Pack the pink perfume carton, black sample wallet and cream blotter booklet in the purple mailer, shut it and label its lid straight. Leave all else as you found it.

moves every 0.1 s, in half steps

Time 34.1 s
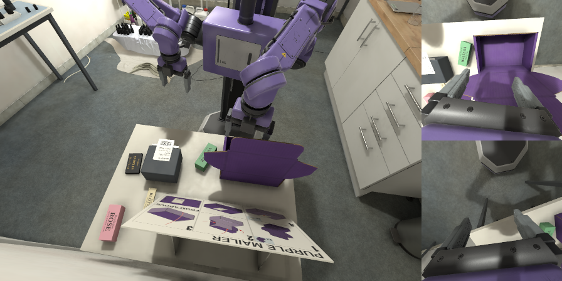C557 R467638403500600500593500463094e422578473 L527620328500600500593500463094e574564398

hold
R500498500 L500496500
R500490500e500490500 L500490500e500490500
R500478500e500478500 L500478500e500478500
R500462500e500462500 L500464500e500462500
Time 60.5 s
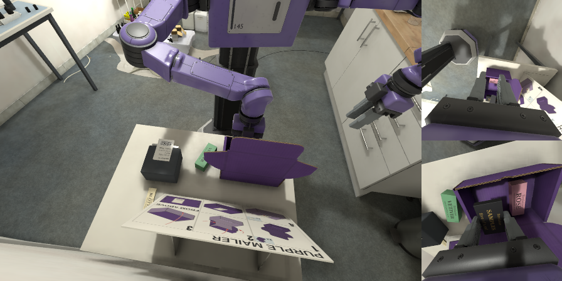C557 R530646334497598479599500484051e454575373 L605610337479598503485500401028e662557406

R501520494
R501542488
R500572482e516540499
R500590480e522550500
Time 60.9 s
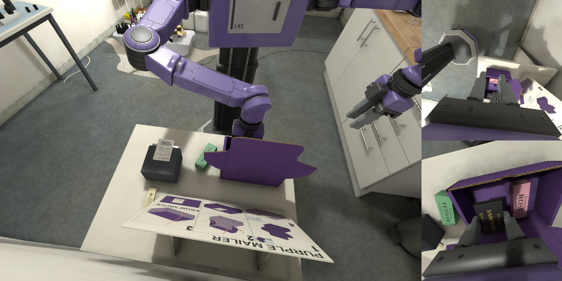C557 R530651332497598479599500484051e455578373 L605610337479598503485500401028e662557406

R501598484e520554504
R501596492e522552504
R500584498e520544504
R500568500500500500513e514534505
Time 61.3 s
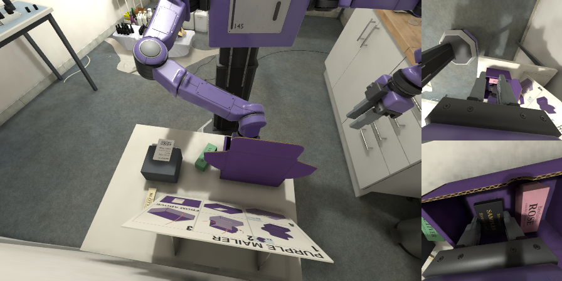C557 R530667330497598480599500484055e459586373 L605610337479598503485500401028e662557406

R500544500
hold
hold
hold
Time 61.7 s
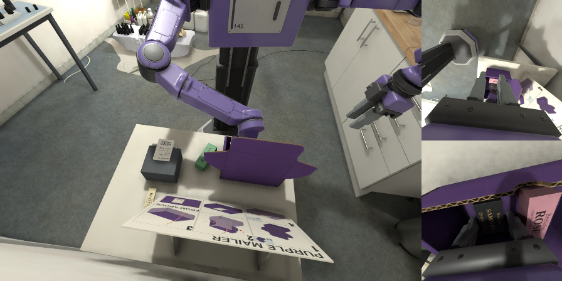C557 R530671330497598480599500484064e460588373 L605610337479598503485500401028e662557405

hold
R500472504
R499444508
R501406512e476454496
R497384516e470444497
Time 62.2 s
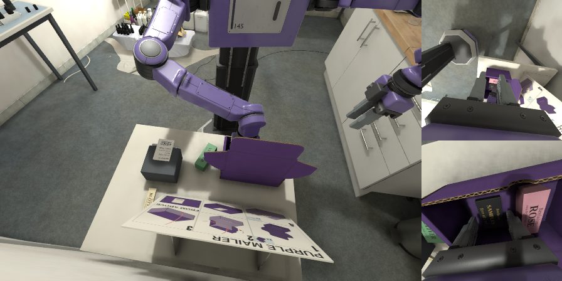C557 R530666331497598480599500484064e458585373 L605610337479598503485500401028e662557405

R476380518e453442506
R448392521500498500497e432442518
R410428522500498500497e408458536
R381460523e395476553
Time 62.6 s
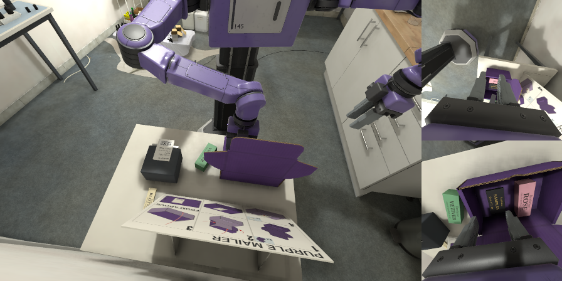C557 R524648334497598479599500485061e449576375 L605610337479598503485500401028e662557406

R363486522e387490568
R357496521e390494578
R356502521502498500500e396496587
R354502517502498502497e403496594
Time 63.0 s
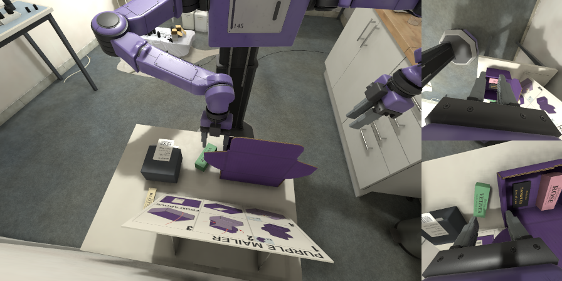C557 R503646337498598479599499486061e431575386 L604610337479598503485500401028e662556405

R355502505
R357502487500498502500
R363502463
R369502442500498500497
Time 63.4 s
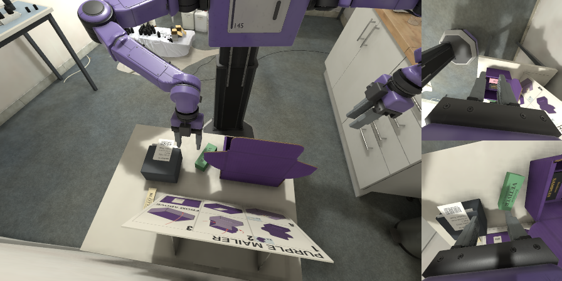C557 R480646336497598479599500487058e419573400 L605610337479598503485500401028e662556405

R376500426e484502527
R381500417
R383500413
R386500409500498502497
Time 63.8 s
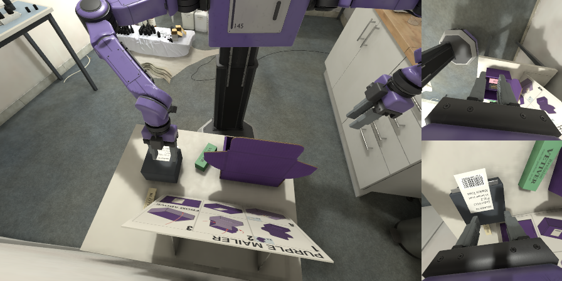C557 R461646324498598480599499488055e417573403 L605610337479598503485500401028e662556406

R394502404
R407506397
R437528402498498500500e543522444
R468556413e554536437
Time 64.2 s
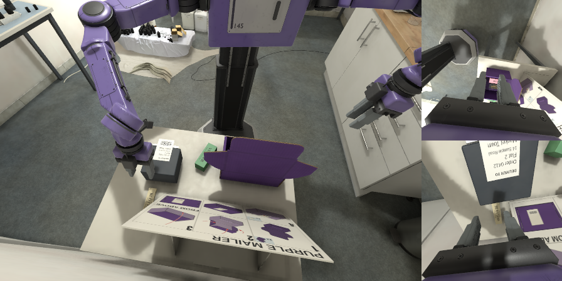C557 R446647309498598480599500489052e421574397 L605610337479598503485500401028e662556406

R496586433e555546445
R510596455
R514576475
R511544489
